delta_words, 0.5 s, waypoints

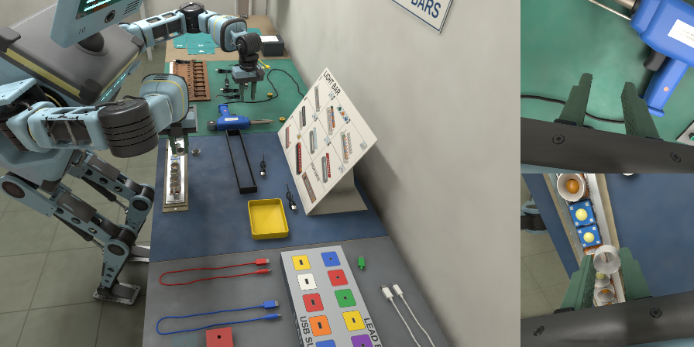R -222 681 877, 0 100 -1, 99 0 16, 27. L -21 684 1230, -1 100 0, -94 -1 -33, 34. Base. Camera 770, 3 66 75, 100 -4 0

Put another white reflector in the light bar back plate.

R left 23 down 1 away 7 tipaway 0 close 3 L right 63 away 109 tipaway 0 B500500500
